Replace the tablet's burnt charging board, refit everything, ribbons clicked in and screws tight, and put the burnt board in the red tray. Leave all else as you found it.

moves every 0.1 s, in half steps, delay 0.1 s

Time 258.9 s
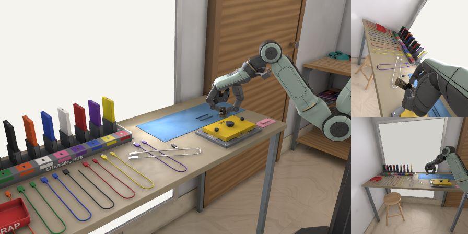C523 R544602511492600501401492514008t523536629i524573631m508554576r487551567e640606498

R499500504
B504500500
B511500499
B519500499
B525500498
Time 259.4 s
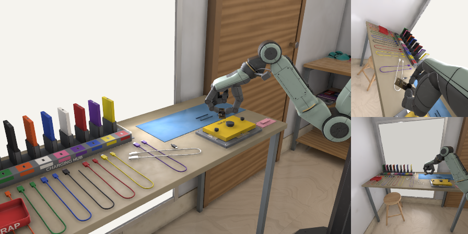C523 R541602507492600500401492512008t523536629i524573631m508554576r487551567e639606496

B531500498
B537500498
B543500499
B548500499
B552500499
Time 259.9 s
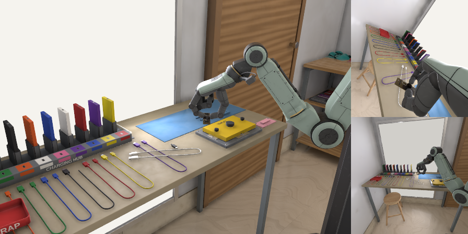C523 R526602494492600500401492513008t523536629i524573631m508554576r487551567e624606484

B555500499
B558500499
B561500499
B562500499
B562500500
